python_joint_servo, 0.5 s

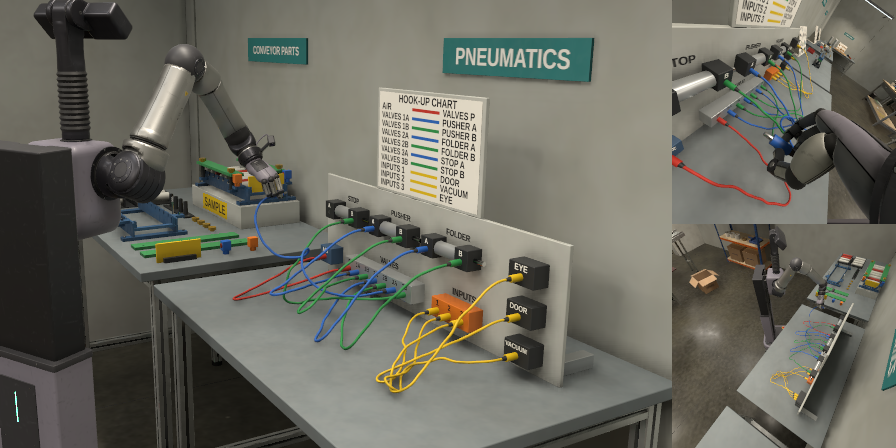R joints 155 6 5 109 127 68 -17, 453 -275 1092, 29 -19 -94, -53 -85 0, 2, tips 15 28 90, 16 47 91, 5 38 53, -9 37 47. Torso joints 824. Base. Camera -1175 -1386 1488, 84 49 -23, 50 -87 1
arm.servo_j([2.699, 0.097, 0.084, 1.909, 2.211, 1.179, -0.298])
arm.gripper.move(0.002)
arm.move_thumb(0.015, 0.028, 0.090)
arm.move_index(0.016, 0.047, 0.091)
arm.move_middle(0.005, 0.038, 0.053)
arm.move_ring(-0.009, 0.037, 0.047)
torso.move(0.824)
base.move(0.000, 0.000, 0.000)

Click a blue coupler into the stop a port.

arm.servo_j([2.516, 0.136, 0.082, 1.714, 2.218, 1.201, -0.370])
arm.gripper.move(0.000)
arm.move_thumb(0.019, 0.050, 0.077)
arm.move_index(0.021, 0.026, 0.073)
